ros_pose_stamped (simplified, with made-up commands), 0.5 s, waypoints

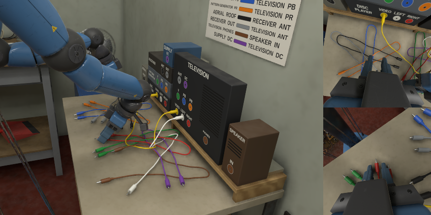R 381 94 798, -51 25 -82, 44 90 0, 27. L 489 277 904, 42 0 -91, -1 -100 0, 27. Base. Camera 236 -730 1308, 36 83 -43, 92 -38 5
right_pose: {position: {x: 0.3808, y: 0.0936, z: 0.7979}, orientation: {x: -0.214, y: -0.931, z: -0.066, w: 0.289}}
right_gripper: {position: 0.0266}
left_pose: {position: {x: 0.4887, y: 0.2767, z: 0.9038}, orientation: {x: 0.976, y: -0.003, z: 0.217, w: 0.001}}
left_gripper: {position: 0.0273}
base: {forward: 0.0000, left: 0.0000, turn_left: 0.000}

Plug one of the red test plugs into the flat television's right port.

right_pose: {position: {x: 0.3810, y: 0.0936, z: 0.7977}, orientation: {x: -0.214, y: -0.931, z: -0.065, w: 0.288}}
right_gripper: {position: 0.0000}
left_pose: {position: {x: 0.4891, y: 0.2766, z: 0.9036}, orientation: {x: 0.976, y: -0.003, z: 0.217, w: 0.001}}
base: {forward: 0.0004, left: 0.0000, turn_left: 0.000}
